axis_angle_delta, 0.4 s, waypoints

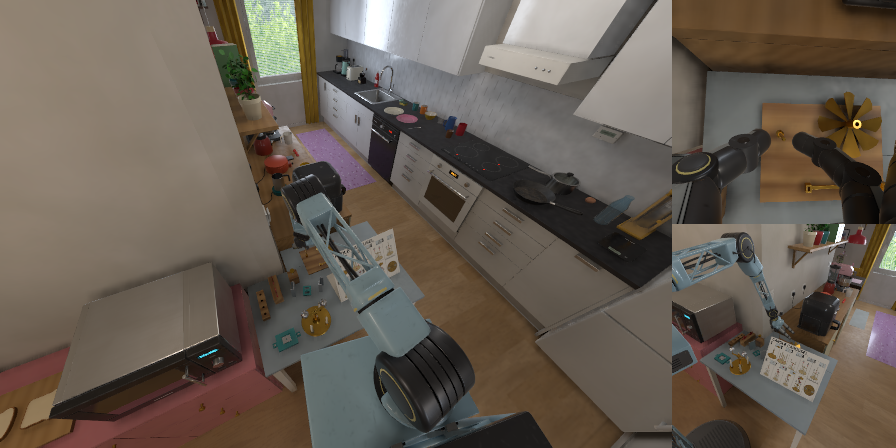R 882 158 147, 41 1 -91, 15 -99 6, 22, tips 0 -26 176, 30 120 161, 0 19 178, -30 125 157. Base. Camera 18 184 1237, 66 -17 -73, -25 -97 0

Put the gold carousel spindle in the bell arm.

position: -0.3 -0.1 -5.6; rotation: 0.13 -0.99 -0.01 0.1; gripper: 1.0; thumb: 0.0 0.8 -0.2; index: 0.0 0.2 -0.2; middle: 0.0 -1.0 -0.3; ring: 0.0 -0.3 0.3
base: 0.0 0.0 0.0
